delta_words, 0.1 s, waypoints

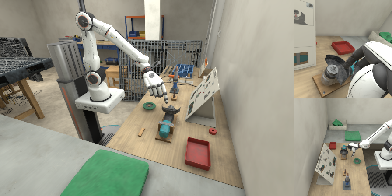R 92 453 786, 28 96 -10, 30 -18 -94, 74, tips 22 2 177, 21 132 178, 9 62 105, -14 57 93, -31 55 84. Base. Camera 590, -1 50 87, 100 2 0

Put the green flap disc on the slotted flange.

R left 47 down 11 away 56 tipaway 1 cw 2 tipright 2 open 5t500496500i500503500m500500499r500500500l501500499 B501499500
